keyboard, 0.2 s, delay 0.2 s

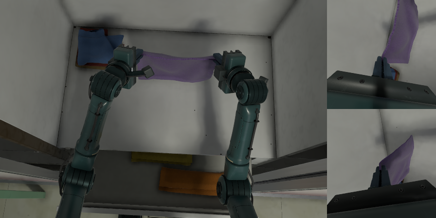R 173 876 405, -27 63 73, -3 75 -66, 3. L -64 869 414, 33 62 71, -3 76 -65, 3. Base. Camera 1916, 1 96 27, 100 -1 0

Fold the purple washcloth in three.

R> a6 f11 s4 x1 L> a6 f11 s4 x3
